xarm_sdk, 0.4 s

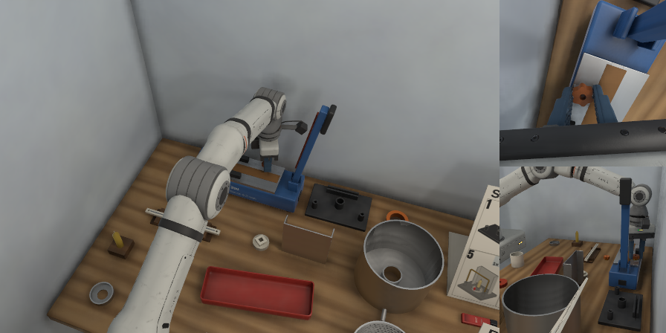R 775 -72 93, 0 0 -100, -94 -34 0, 27. Camera -16 -270 1062, 61 19 -77, 29 -96 -1
arm.set_servo_cartesian([774.6, -72.2, 93.1, 179.9, 0.1, -70.1])
arm.set_gripper_position(207)

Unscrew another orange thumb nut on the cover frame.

arm.set_servo_cartesian([773.9, -72.3, 92.8, 179.9, 0.1, -23.5])
arm.set_gripper_position(0)
